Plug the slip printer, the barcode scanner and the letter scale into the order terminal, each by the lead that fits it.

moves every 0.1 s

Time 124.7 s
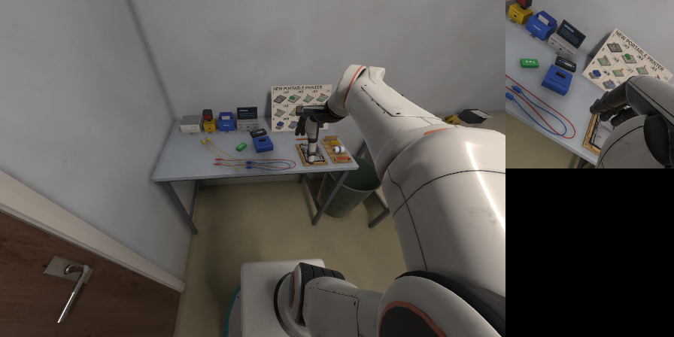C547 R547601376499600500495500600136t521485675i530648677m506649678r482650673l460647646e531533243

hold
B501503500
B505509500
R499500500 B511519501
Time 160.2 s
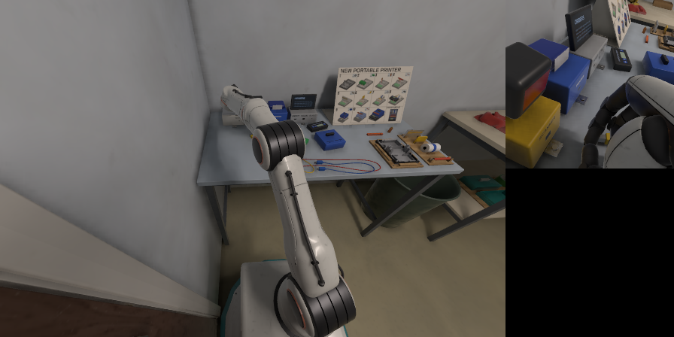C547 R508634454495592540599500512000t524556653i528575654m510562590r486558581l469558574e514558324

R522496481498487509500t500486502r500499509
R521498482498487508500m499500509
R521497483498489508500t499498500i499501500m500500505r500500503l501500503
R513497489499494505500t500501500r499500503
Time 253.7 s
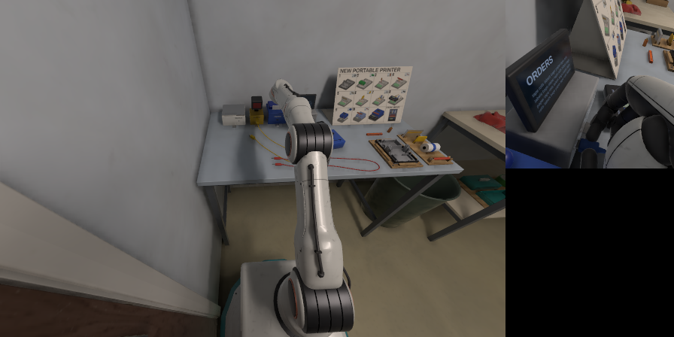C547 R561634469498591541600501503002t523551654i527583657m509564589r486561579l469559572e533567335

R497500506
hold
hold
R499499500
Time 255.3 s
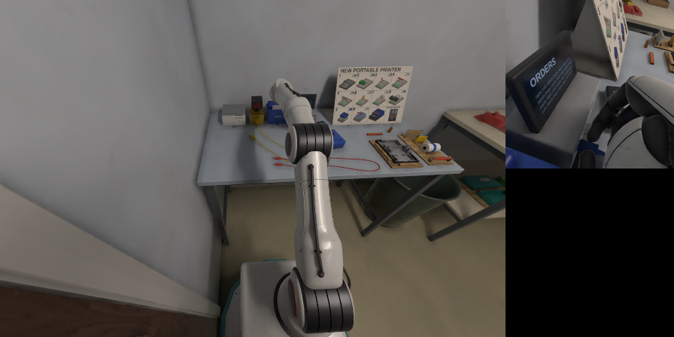C547 R561632470498591541600500504006t525547654i525585657m509564589r486561579l469559572e533567334

R501476492t500496500m500499508l500500504
R501482494m500497510r500497508l501497507
Rm500499510r500498505l501499504
Rm500500507r500496506l501498506
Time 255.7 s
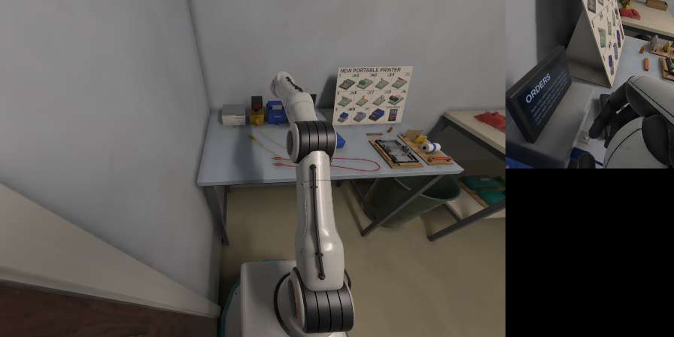C547 R561626468498591541600500504011t524543654i525590656m509561599r486558585l469557578e533564332

Rm500500503r500498505l501498504
R500497497500499500500m500500503l501498504
R501489488499494500500r500500503l501500502
R502482478499487500500r500501502l500500502
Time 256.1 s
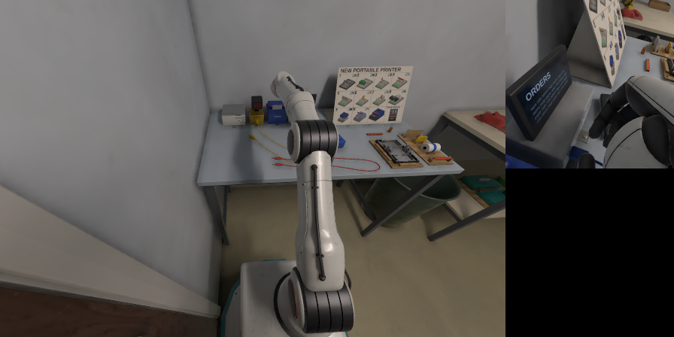C547 R561626467497591540600500506012t524543654i525591656m509561604r486556591l470555583e534561330

R503480472500483500500r500501502
R502483470500482500500
R502484469499482500500
R503485470499482500500
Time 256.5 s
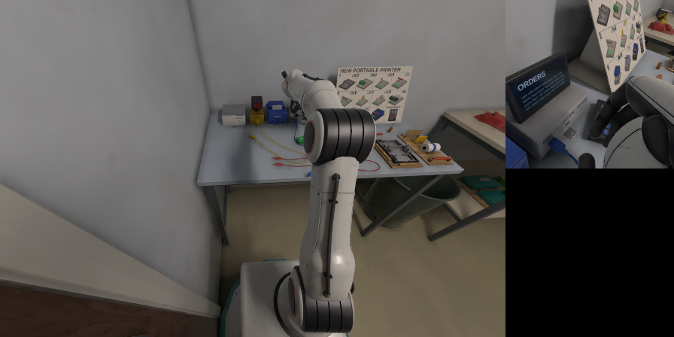C547 R561618454487592538594500533012t524543654i525591656m509561605r486557593l469555585e537545312

R503486469499482500500
R503488470499482500500
R503492470499482500500
R503496470499482500500
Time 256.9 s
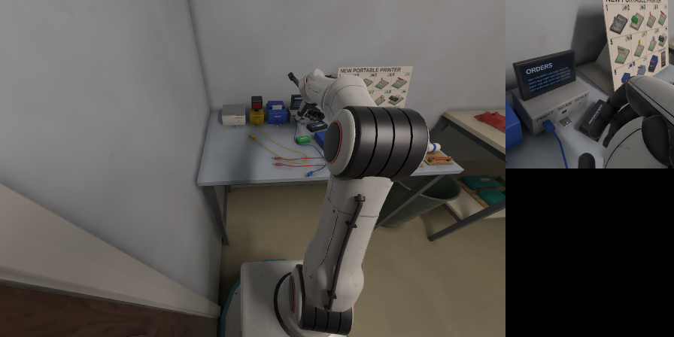C547 R561613441478592532582499558012t524543654i525591656m509561605r486557593l469555585e540537297

R502498471499482500500
R502498471499482500500
R503499470499482500500
R503499470499481500500
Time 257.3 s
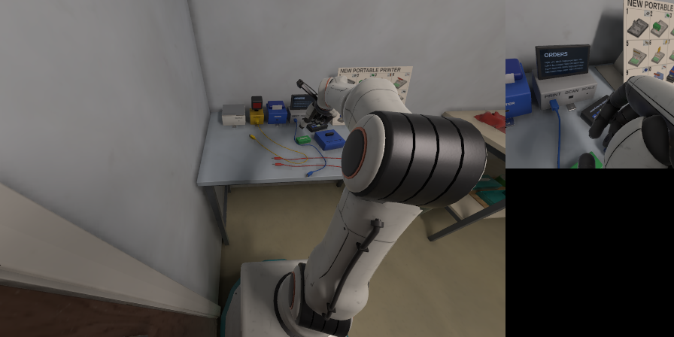C547 R562613430472593525566499575012t524543654i525591656m509561605r486557593l469555585e541533286

R502500471499481501500
R502499471499482501500
R501499471499482500500
R501499471499481500500
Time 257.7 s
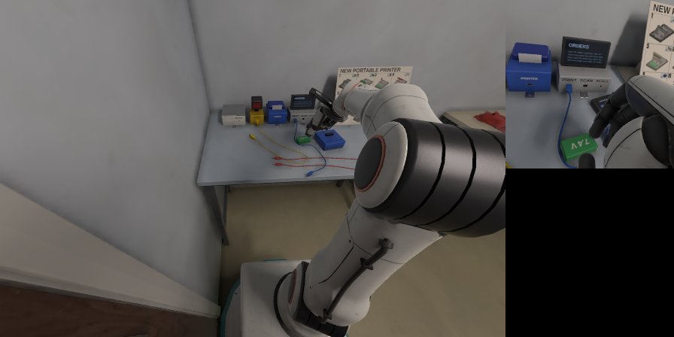C547 R562613416467593516540499592012t524543654i525591656m509561605r486557593l469555585e541532279

R501500472499481501500
R500500471498481501500
R500501471498481501500
R500504471499481501500
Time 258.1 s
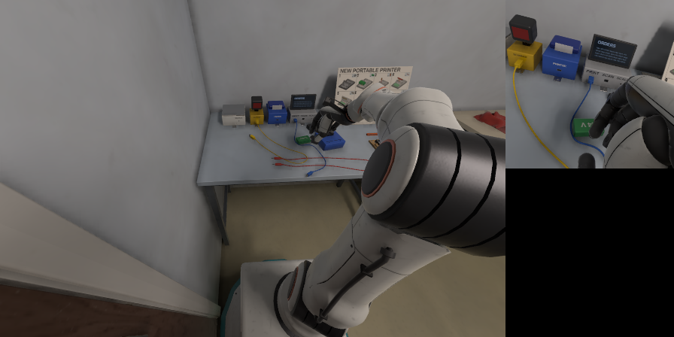C547 R562613403465593506513499599012t524543654i525591656m509561605r486557593l469555585e542531276

R501508471499481500500
R500510471498481500500
R500511471498481501500
R500512471498481501500
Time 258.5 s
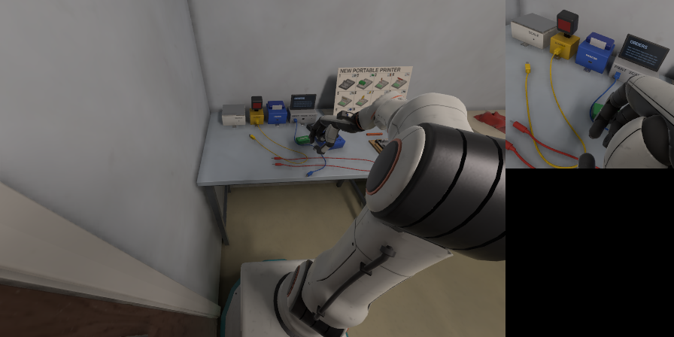C547 R562617390465594496486499599012t524543654i525591656m509561605r486557593l469555585e543532275

R500512471498481500500
R499512471498480500500
R499512471499480500500
R500510473499483501500
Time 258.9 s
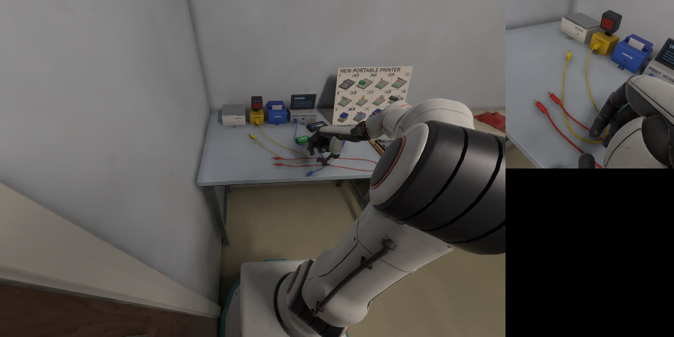C547 R562622378469594488459499591012t524543654i525591656m509561605r486557593l469555585e545532277

R500506482498489501500
hold
hold
hold
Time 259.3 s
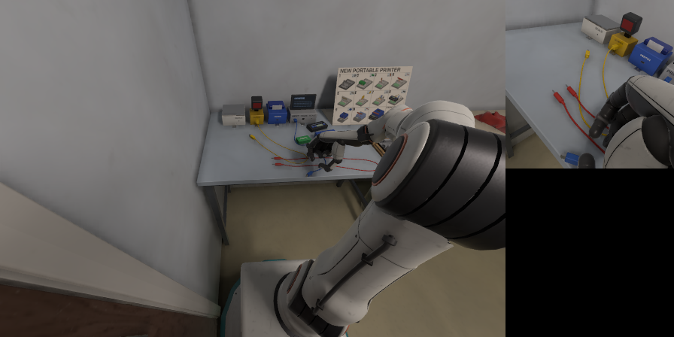C547 R563624373470594484451499587012t524543654i525591656m509561605r486557593l469555585e546532278

hold
hold
R499500500
hold
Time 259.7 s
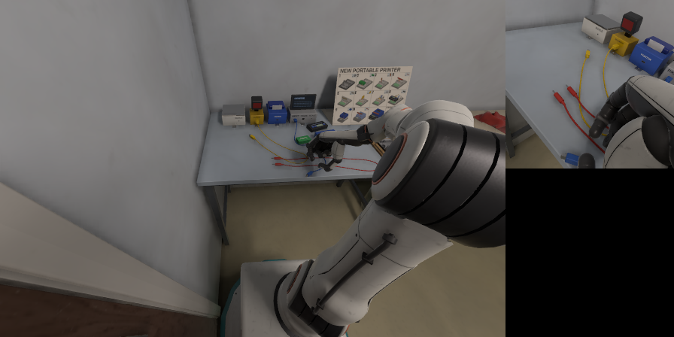C547 R562624373470594483451500587012t524543654i525591656m509561605r486557593l469555585e546532278

hold
hold
R493516496500495500500
R488531494500492500500t500503499i500497499m500501498r500501498l501501498
R490530495500494500500t500501500i500499500m500501500r500501500l501500500
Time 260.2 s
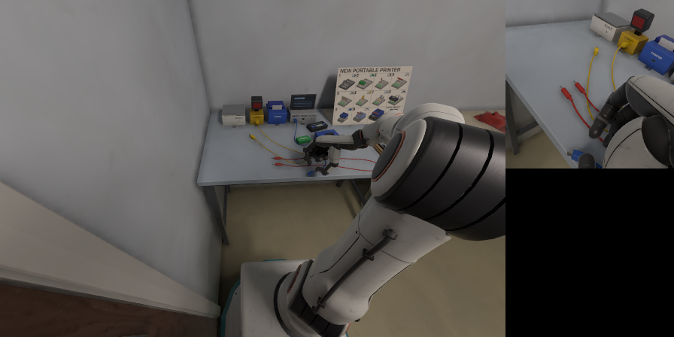C547 R561629372471594482447500585012t524543654i525591656m509561605r486557593l469555585e547533280

R496518498t500504499i500496499m500500498r500500499l501500498
R499512498t500499501i500500501m499500502r500500502l500500501
R500511499500500500500t500501500i500498500m500500501r499500500l500500499
R500507499t500498501i500501501m500500502r500500501l500500501
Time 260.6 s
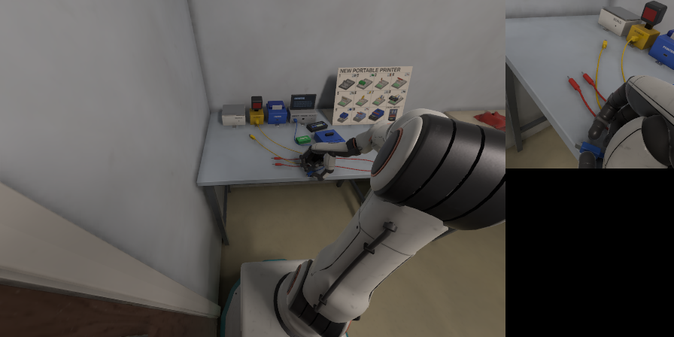C547 R559637371471594480444500583009t525545654i525589656m509562604r486557593l470556584e549534283

hold
Rr500500501
hold
Rt500503500i500497500
Rt500505500i500495500
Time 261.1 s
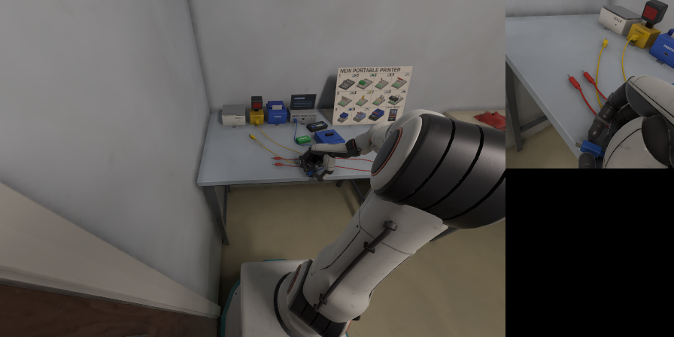C547 R559638371471594480444500583009t525545655i525589657m509561605r486557594l470555585e549534283

Rt500505500i501494500
Ri501494500
Rt500502500i501494500
Rt500502500i501494500
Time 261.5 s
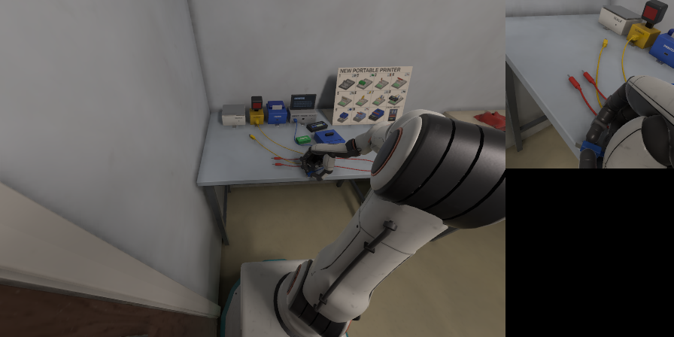C547 R559638371471594480444500583000t525550655i526581657m509562605r486557594l470555585e549534283

Rt500503500i501494499
Rt500503498i500496497m500500499r500500499l500500499
Rt501511494i501489493m500500496r500500496l500501497
Rt502519489i503483488m500499495r500500496l501501496
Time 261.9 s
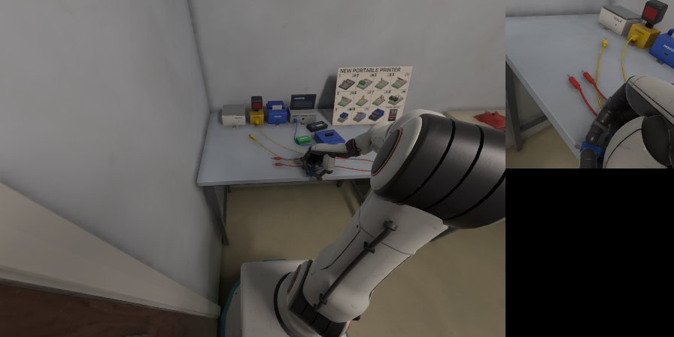C547 R559638371472594480444500583000t524551654i526578656m509562604r486557592l469556583e549534283

Rt503520490i504481488m500500495r500500496l501501496
Rt503521490i503479488m500500495r500500496l501501496
Rm500500496r500500496
Rt504520490i503479487m500500496r500501496l500501497
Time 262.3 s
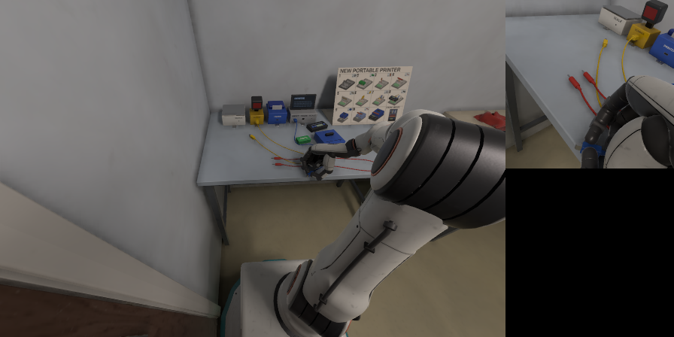C547 R559638371471594480444500583000t523552654i527578657m509561598r486557587l470557579e549534283

R500498500m500500496r500501496l500501497
R498489501500502500500m500500496r500501496l500501497
R496480503500505500500m500501496r500501496l500501497
R491482507500511500500
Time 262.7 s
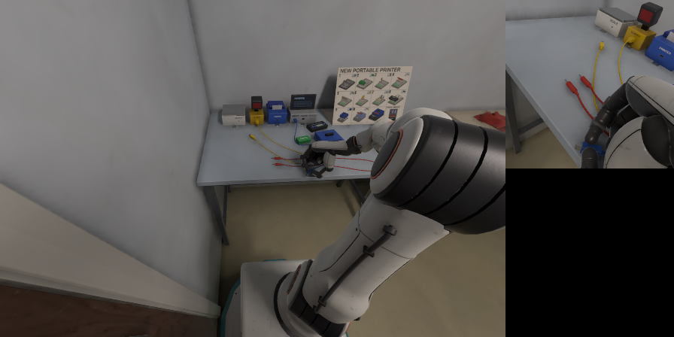C547 R558634372471594481447500585000t523552654i527578657m509562592r486558582l469559574e547533280

R487491510500517500500m500502498r499502498l500501498
R485495511501519500500
R485495511501520500500
R485495511501520500500
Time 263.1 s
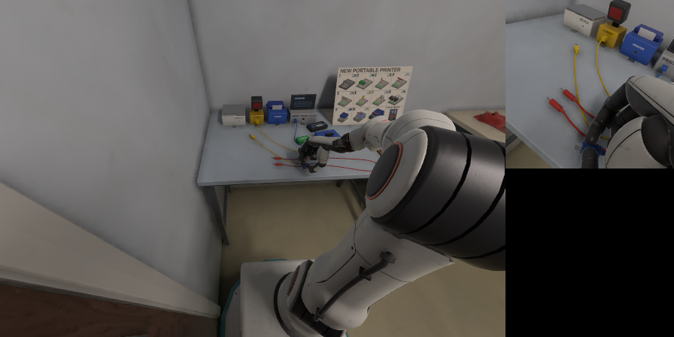C547 R553631377467594488467500594000t523552654i527578657m509564590r486560580l469560572e541531272

R485496512501520499500
R484496512501520499500
R484496512501519499500
R486496513501519499500
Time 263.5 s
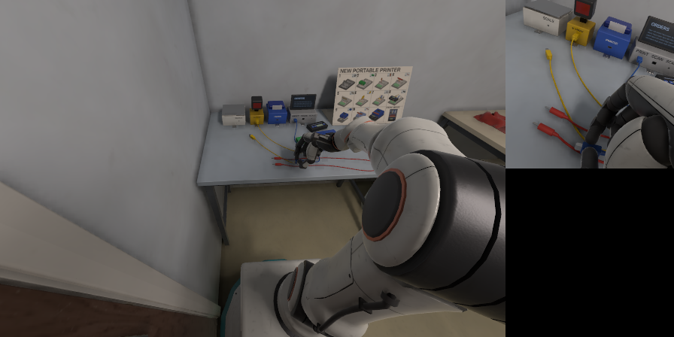C547 R546630383465594498499501600000t523552654i527578657m509564590r486560580l469560572e536530264

R487497515501520500500
R489498516502520500500t506520489m500500499r500501499
R491499517502518499500
R492499517501516499500
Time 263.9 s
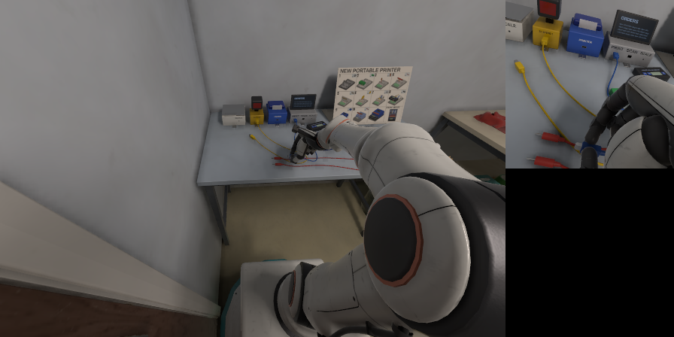C547 R541629389466594507524501597000t524552654i527578657m509564589r486560579l469560572e535530260

R493499516501514499500
R494499514501513499500
R494499513501512500500
R493499513501512500500
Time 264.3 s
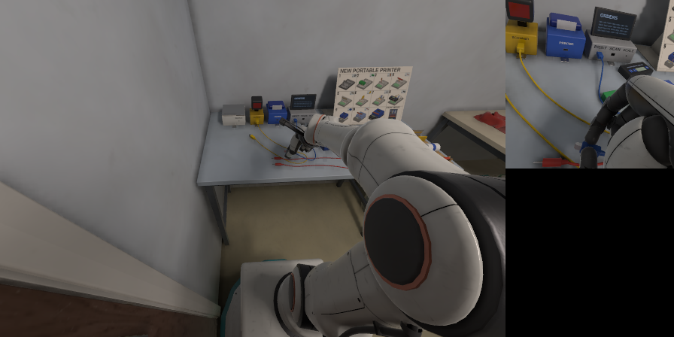C547 R539629397469594515546501589000t524552654i527578657m509564589r486561579l469560572e536530262

R494500514500513500500
R494499514500513500500
R493500515500513500500
R493499515500514500500
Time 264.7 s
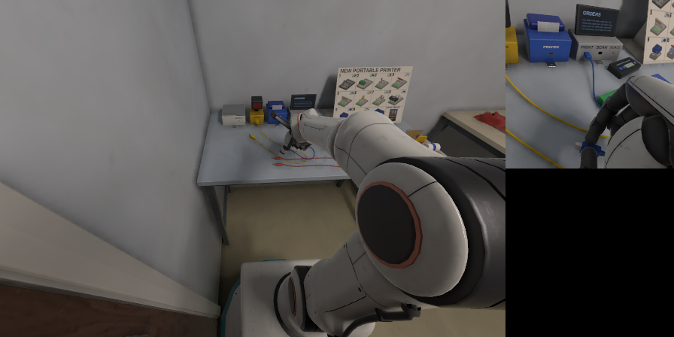C547 R536629404472594521562501578000t524552654i527578657m509564589r486561579l469560572e536530266

R492500518500517500500
R492500520501519499500
R493500524501519499500
R494501527500519500500
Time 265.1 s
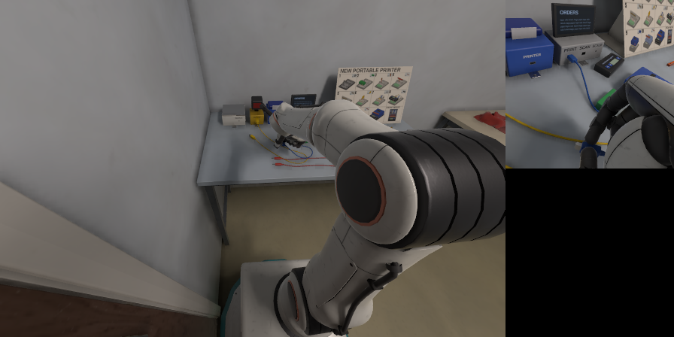C547 R534629413480594528581500559000t524552654i527578657m509564589r486561579l469560572e534531277

R496503531500519500500
R497505536500519500500
R499505539500519500500
R500506540500519499500
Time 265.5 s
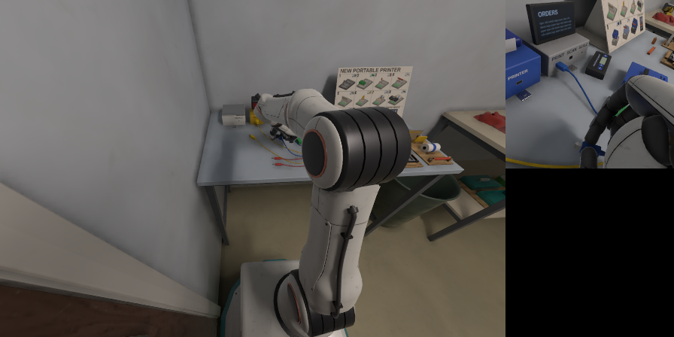C547 R533631428488594532594501533000t524552654i527578657m509564589r486561579l469560572e529537297

R500507539501519499500
R500510535501516500500
R500514525501510500500
R500516514
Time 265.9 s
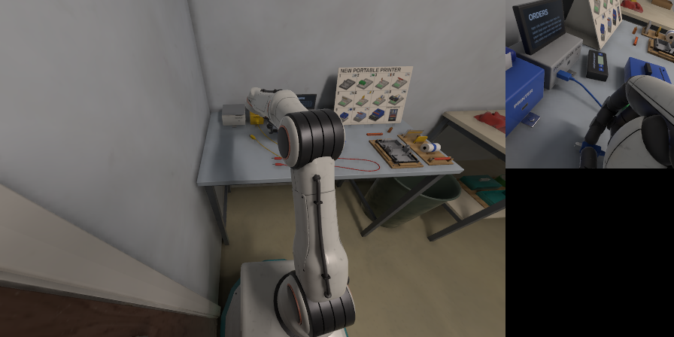C547 R533636443496594533599501510000t524552654i527578657m509564589r486561579l469560572e524549316

R500510505
hold
hold
hold
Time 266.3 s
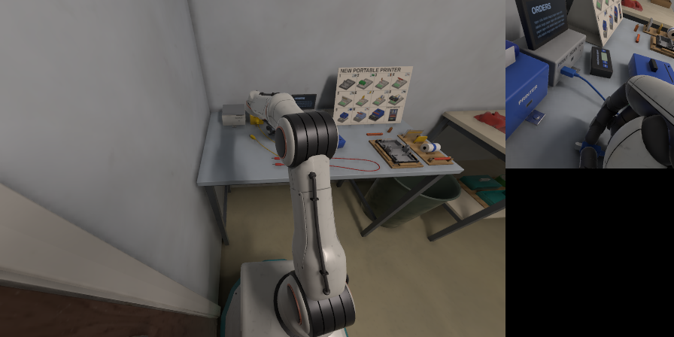C547 R533638445496594534599500510000t524552654i527578657m509564589r486561579l469560572e524551318

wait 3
R501499499
hold
hold
Rt506521490i504479486
hold
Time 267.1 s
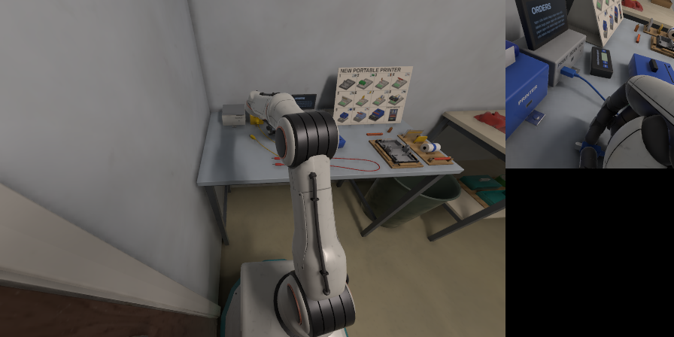C547 R533638445496594534599500510000t525552654i526578657m509564589r486561579l469560572e524550318

Rt503511495i502489493
Rt499500499i501500500
Rt498499499i500501500
Rt499499499i500502500
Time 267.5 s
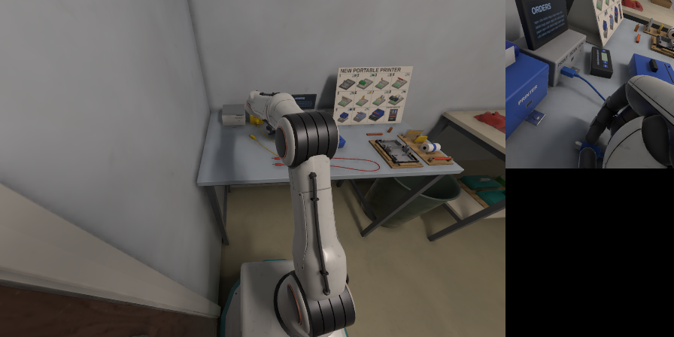C547 R533638445496594534599500510000t525550654i526579657m509564589r486561579l469560572e524550318

Rt499498500i500502500
Rt500498500i500502500
Rt500494500i499508499m500499506r500500504l501498504
Rt500496500i499506499m500499508r500498505l500498504
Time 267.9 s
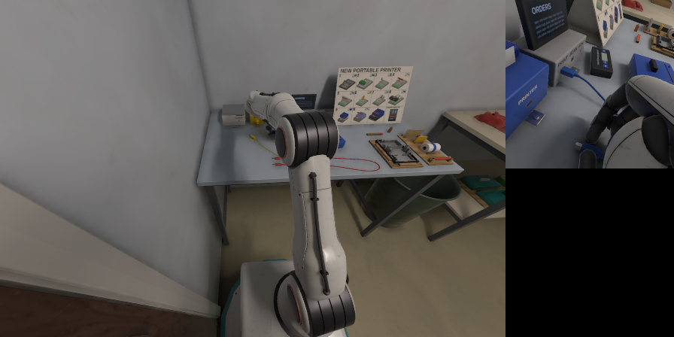C547 R533638445496594534599500510005t524547654i526584657m509563590r486560580l469559573e524550318

Rt500499501m500500508r500497510l501497508
Rm500500509l500499505
R501496499m500499508r500500505l500501504
R501492499r500500503l501500502
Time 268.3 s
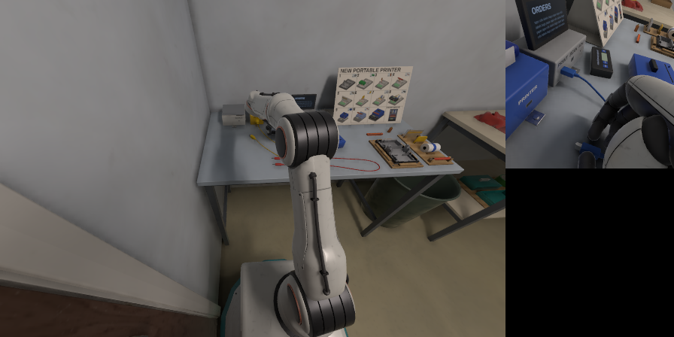C547 R533638445496594534599500510008t524546655i525587656m509562603r486558590l469557581e524550318

R498488499501500505500r500500503l501500502
R494486499502500512500m499500501
R494488498502500513500r500500502l500499502
R497493498m500500501
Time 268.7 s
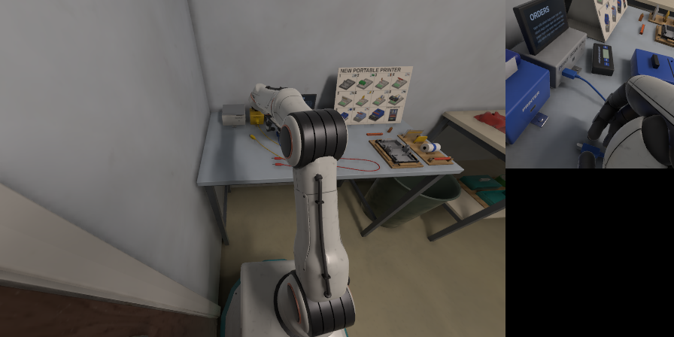C547 R530633445485592536599512510007t524546655i525587656m509562605r486558593l469557583e526548315

hold
hold
Rl501500501
R501500499500500498500t500505500i500495500
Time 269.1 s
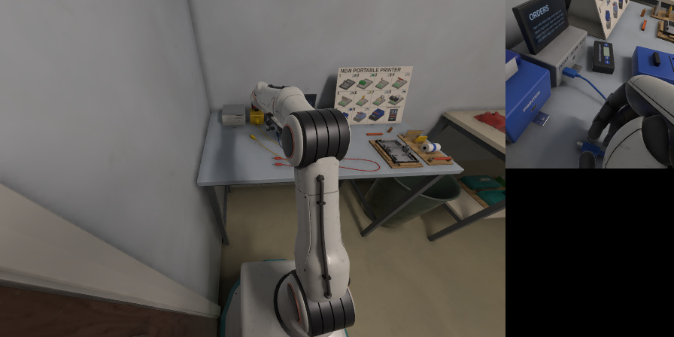C547 R530633445483592536598514510007t524546655i525587656m509561605r486557594l469556584e527547314

R500500498501500495500
R499501497502499492500t500504500i500495500
R499501497503499491500t500503500i500496500
R499501497503499491500t500499499i500499499
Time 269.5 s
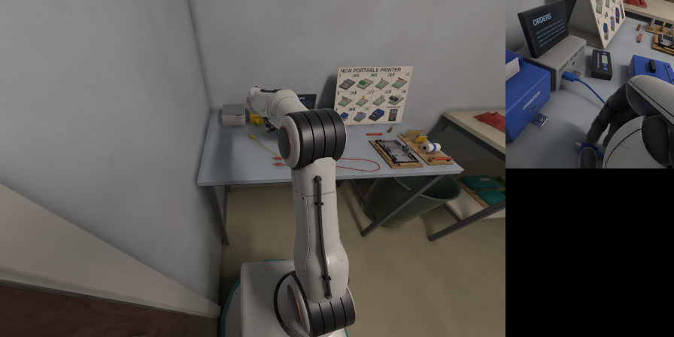C547 R530633444494592539599502512000t524552655i526581657m509561605r486558594l470556585e525547314

R499502497502499491500t500505497i501494497m500500497r500500497l500500498
R499502497502499491500t500500499i500499500m500501500r500499500l500499500
R499502497502500491500t501504499i501496499m500500498r500500498l500500498
R500501498502500493500t500499502i500501502m500500502r500500501l500500501
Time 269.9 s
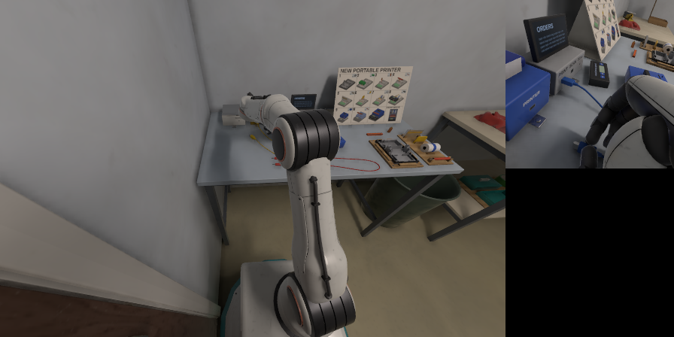C547 R530634443505591541598488513000t525554653i527578655m509562603r486557592l470556583e522548314

R500502499t500501500i500498499m500500501r499500500l501500500
Rt499499501i499502501m500500502r500500501l501500501
R501501499r500500501
Rt500499501
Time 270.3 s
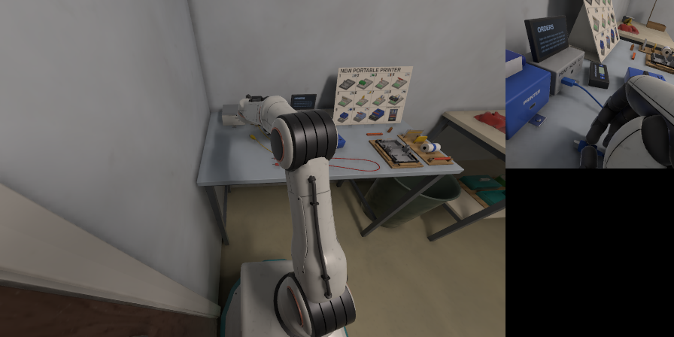C547 R530635443507591542598487513000t524554654i526580657m509561605r486557594l470555584e521548314

hold
hold
R501501499
R501502499
R501503499
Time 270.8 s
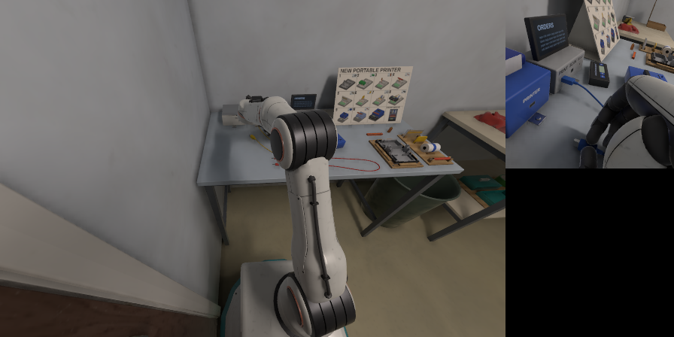C547 R531636443507591542598487513000t524553655i526580657m509561606r486557594l470556584e521548314

R500502499
hold
hold
R501501499
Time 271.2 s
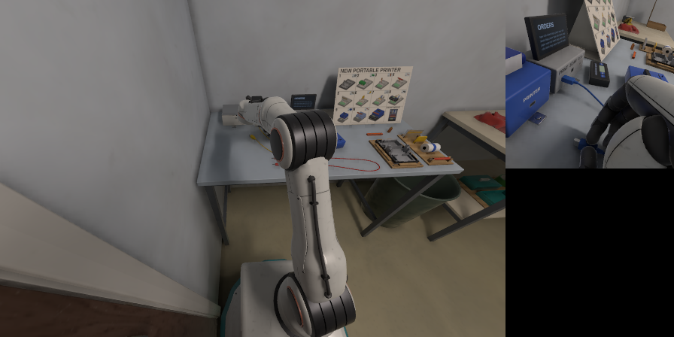C547 R530636443507591542598487513000t524553655i526580656m509561606r486557594l470556584e521548315

hold
hold
R503501500
R506501500i500501501
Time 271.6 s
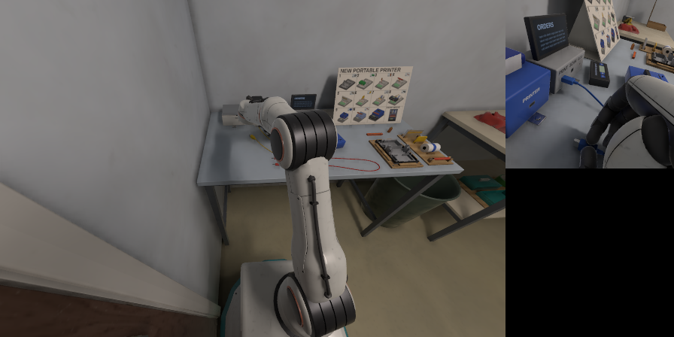C547 R531637443507591542598487513000t524553655i526579656m509561606r486557594l470556584e521548315

R507501500
R507501500
R506502500500500501500i499502502
R506502500500500503500i499503503
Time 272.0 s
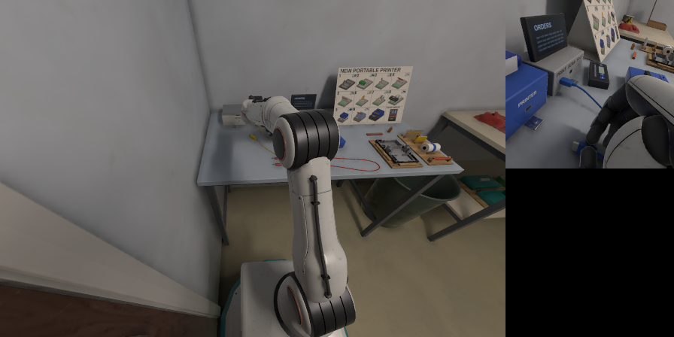C547 R533637444506591542598487513000t524553655i526579655m509561606r486557594l470556584e522548315

R506502499500500505500
R506503499499500506500
R506502500499500507500
R507501500499500508500i500499499
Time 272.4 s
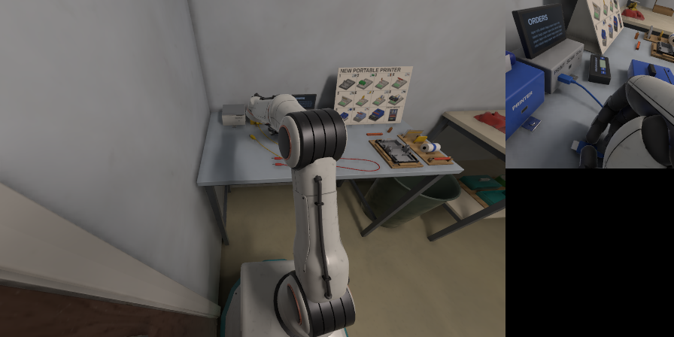C547 R536638444497591541599497513000t525554654i525582659m509561606r486557594l470556584e525547314

R506502500
R504501499t499499501i500498499
R502501498500500496500i500499499
R501500498501500494500i500499499
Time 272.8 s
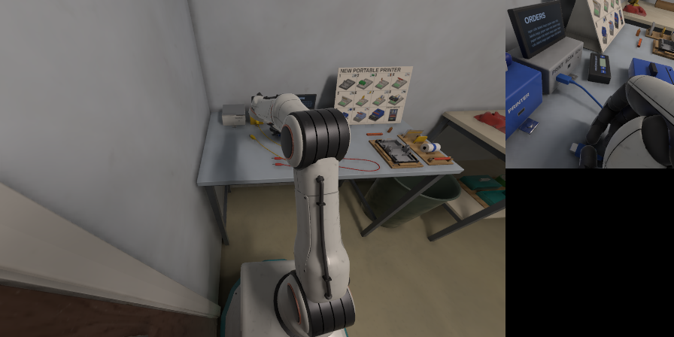C547 R537638444498591541599497513000t525554654i526581657m509561606r486557594l470556584e526547314

R500498499
R500495499500500502500t498499501
R499492496499500507500
R497490492499500510500
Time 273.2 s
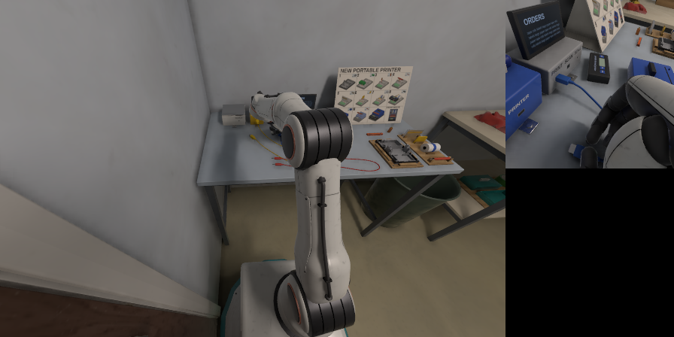C547 R536636443495591540599500513000t524553655i526581657m509561606r486557594l470556584e526546313

R495490490499500511500t501500500
R495492491498500511500
R497494495499500507500
hold
